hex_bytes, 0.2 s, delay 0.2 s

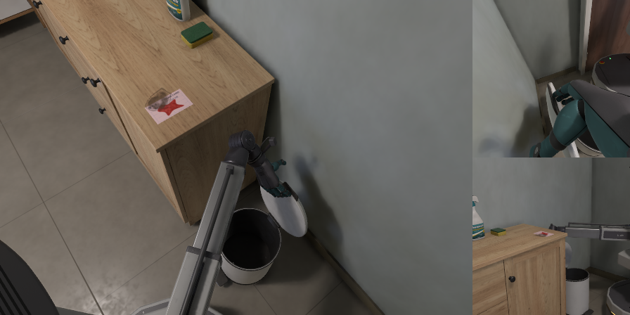R 200 1079 513, 69 68 25, 11 24 -96, 93, tips 15 -10 122, 20 106 118, 4 105 123, -13 105 119, -28 101 99. Camera 1726, 2 87 48, 100 -2 0

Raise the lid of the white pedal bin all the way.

86D7AB5F290E7786273928008518017FD7D58138077A67FE8017AA80280C7C0822
